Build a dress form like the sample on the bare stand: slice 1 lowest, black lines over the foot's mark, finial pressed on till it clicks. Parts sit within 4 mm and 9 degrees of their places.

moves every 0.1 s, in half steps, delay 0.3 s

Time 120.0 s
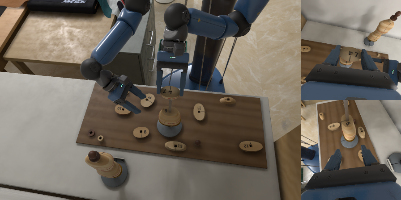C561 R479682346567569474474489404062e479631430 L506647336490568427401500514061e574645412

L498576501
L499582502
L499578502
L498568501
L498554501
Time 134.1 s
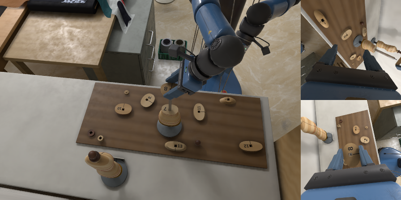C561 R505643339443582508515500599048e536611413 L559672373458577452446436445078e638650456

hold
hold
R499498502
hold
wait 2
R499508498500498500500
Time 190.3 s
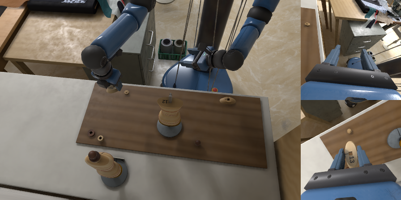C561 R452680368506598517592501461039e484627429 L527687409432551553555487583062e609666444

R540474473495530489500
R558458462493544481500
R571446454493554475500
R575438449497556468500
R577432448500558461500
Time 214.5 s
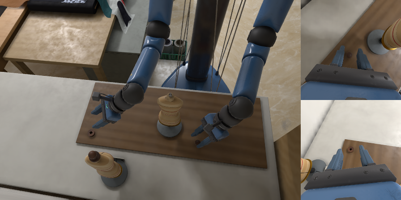C561 R429693334425565489482496598050e497657419 L532705316446582479464500593038e597655401

R477528492495504497500
R488516495
hold
R500500500
hold
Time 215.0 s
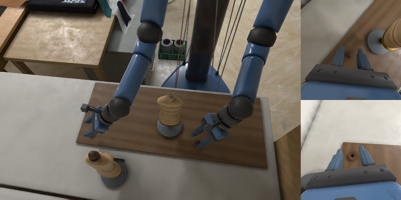C561 R418706331427568493490499599050e489649408 L532705316446582479464500593038e597655401

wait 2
R500514500
R500530500
R500536500
R501536502
R500526500
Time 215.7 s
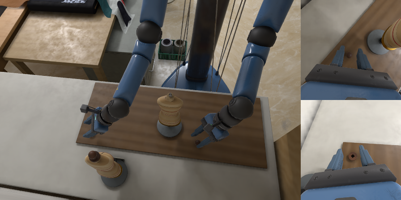C561 R418707331427568492489500599050e489648408 L532705316446582479464500593038e597655401

R500516500498500501476
hold
R500502500
hold
hold
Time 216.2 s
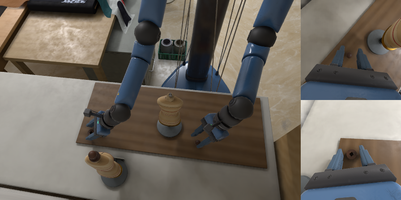C561 R418716331427568492490500599050e488645404 L532705316446582479464500593038e597655401

hold
hold
R501500502500500500492
hold
hold
R500498500
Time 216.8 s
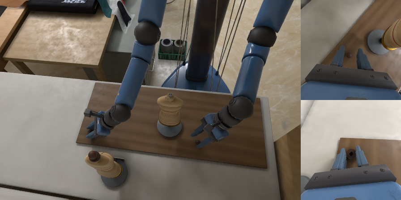C561 R417716331427568492489500599031e487645404 L532705316446582479464500593038e597655401

R500490500
R500474500
R510454499502498499500
R527436501503496497500
R549424499505494497500
R570418500507490496500
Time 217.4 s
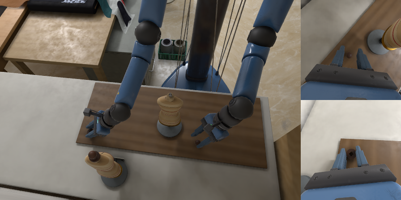C561 R417713331427568492489501599031e488646406 L532706316446582479464500593038e597655401

R583418502507486496500
R590420505508484498500
R590418505506484500500
R590416505504484501500
R588414505504482501500
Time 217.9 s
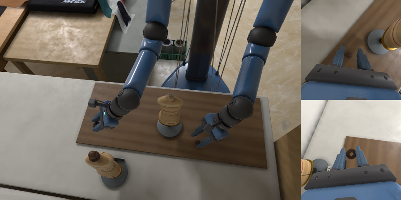C561 R433693331430571489481496598031e496654414 L532705316446582479464500593038e597655401

R586410504503482503500
R585410502499482502500
R587410501498480501500
R590414503496476501500
R595420506496472499500
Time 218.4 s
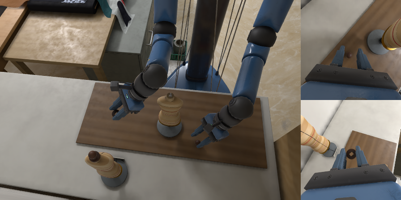C561 R457669332432571480464493593031e505657418 L532705316446582479464500593038e597655401

R600430508496468499500
R602442510493464498500
R598460511493466498500
R588478512496472499500
R570494508498478499500
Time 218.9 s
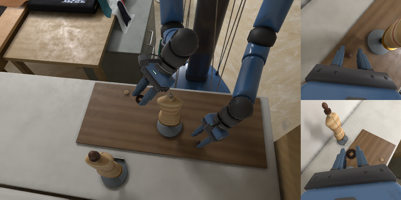C561 R483647334440569461442496582031e513657418 L532705316446582479464500593038e597655401

R547508504498484499500
R525512502
R510506499498496501500
hold
hold
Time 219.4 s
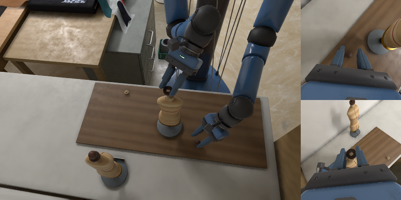C561 R504642337452568444424500565031e519659423 L532705316446582479464500593038e597655401

hold
R500508500
R500516500
R500518500
R501516502
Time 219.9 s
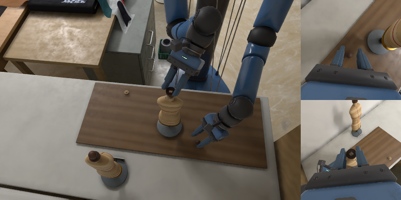C561 R506643337453568443423500564031e519660425 L532705316446582479464500593038e597655401

R501516502
R500514500500500500519
R500508500
hold
hold
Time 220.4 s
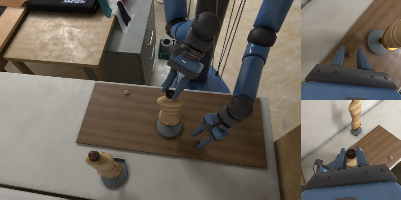C561 R506648337453568443423500564031e518661428 L532705316446582479464500593038e597655401

hold
hold
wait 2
R509486510 L501516502
R516472521 L501534502
R518470522 L501540502499502498500
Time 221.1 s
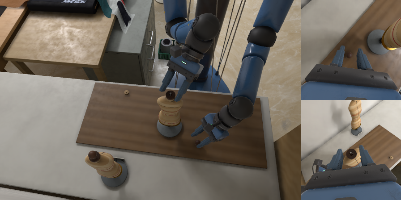C561 R505649337453568443423500564050e518661428 L532705316446582479464500593038e597655401

R516474521 L502538499499500498461
R509486512 L500526500500500500500
L500512500
R500500500 L500504500
hold
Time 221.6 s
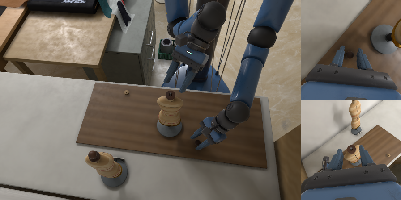C561 R509642341453567443423501564050e520661427 L532714316447582480464500593038e596654400

hold
hold
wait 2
R501514510495490491500 L500478500
R500530525490478486500 L499456504501502498500
R503544557493482488500 L497440519508514483500
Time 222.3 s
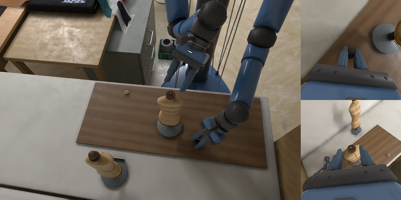C561 R510642341453568443423500564050e520661427 L532715316447582480464500593021e596654400

R505556581495490491500 L495428535517526471500
R505562571493488489500 L499410542522526467500
R500562548488484487500 L502394545524518473500
R488552516489492490500 L500384546519508485500
R478542496493502496500 L496380547510500497500
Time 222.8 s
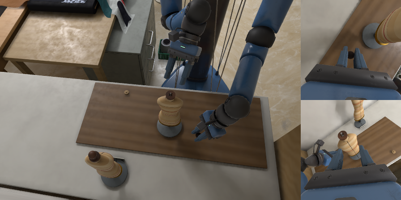C561 R510654355468568434416512553050e513666447 L532701321457590492476497597021e594652398

R485524492 L489380544496498507500
R497506497498500501500 L480384543483500513500
R500498500498500501500 L469382537470506510500
L456386530461510502500
L434398518469502500500
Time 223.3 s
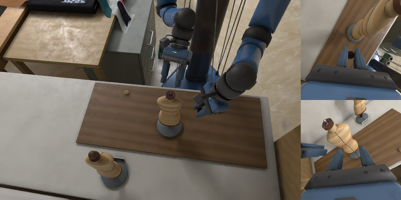C561 R507665357475565428415521548050e508667467 L530669333462592499479493598021e589649396

L416418504485492504500
L416450496502482516500
L428480493513478525500
L451500495515480525500
L472506497513486519500
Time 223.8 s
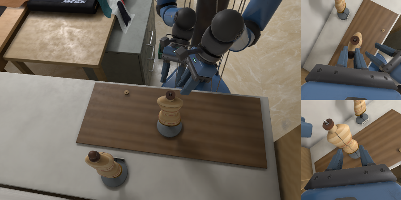C561 R507664357475564427415521548050e508667467 L514642338458588477478515596021e578645397

L488506501507492512500
L496502501
L500500500500500500500
hold
hold
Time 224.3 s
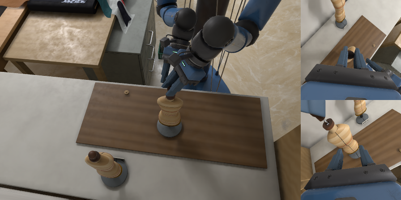C561 R507664357475564428415521548050e508667467 L504642337447582479464500593021e576643397

L500500500
R505510511505496503500 L501502502
R510528530513488509500 L501504502
R515542550520478513500 L500506500
R520550561525474516500 L500510500
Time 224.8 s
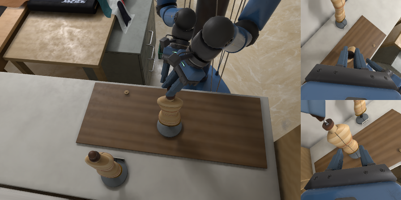C561 R507665357475564428415520548050e508667467 L504642337447582479464500593021e576643397

R518550559523474517500 L501510502
R513540548521478515500 L500510500
R509526533513486509500 L500512500
R506512513505494503500 L500512500
R501502502 L500510500
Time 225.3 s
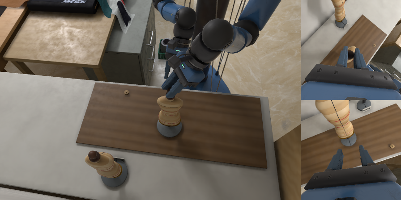C561 R512677371480575437405500531050e505665478 L504644337447582479464500593021e577644397

L500514500
L500518500
L500520500
R499500498 L500522500
hold
